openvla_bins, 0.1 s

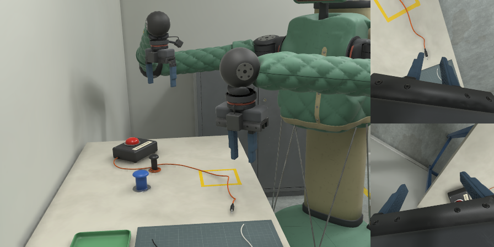R -87 -153 1533, 5 96 29, 73 16 -67, 110. L 136 74 979, 8 94 33, 83 12 -55, 34. Camera 486, -4 -96 -29

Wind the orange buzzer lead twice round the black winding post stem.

128 128 128 128 128 128 255 131 124 129 126 125 129 80
